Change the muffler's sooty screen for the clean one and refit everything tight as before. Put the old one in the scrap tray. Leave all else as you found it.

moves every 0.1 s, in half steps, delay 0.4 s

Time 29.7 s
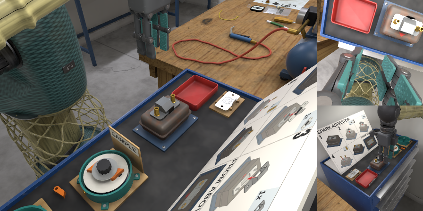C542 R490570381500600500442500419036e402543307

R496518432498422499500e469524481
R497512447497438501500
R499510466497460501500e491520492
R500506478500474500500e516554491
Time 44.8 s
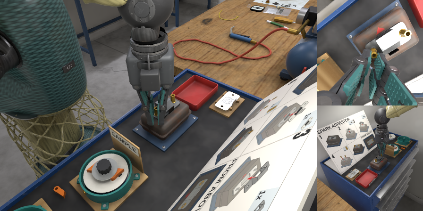C542 R491589346500600500600500497009e382481357

R487500513500612500500e531474614
R493498514500596500486e530484598
R499498504500518500500e506498519
R506500492500434500500e479510432
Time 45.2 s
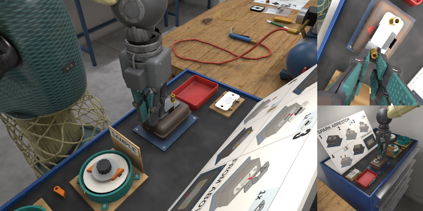C542 R488590347500600500584500446014e384476371

R512500486500392500500e468520391
R516500487500384500500e470530385
R518500491500384500500e475538388
R519500496501392498500e480540399
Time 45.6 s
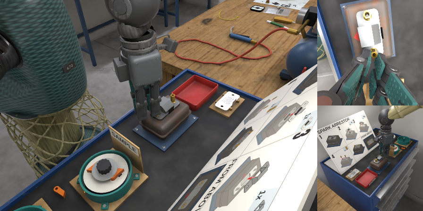C542 R486590349500600500542500409009e388472388

R512500501501432498500e486526435
R503500502501482498510
R491500503501542498505
R482500505501588498500e507468575
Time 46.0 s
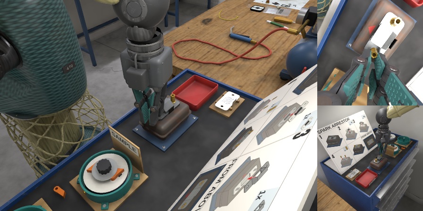C542 R489590346499600499595501469009e383478365

R483496510500608500500e515464598
R485498514500612500500e524468606
R487500515500612500500e530474612
R490498515500598500486e529482600
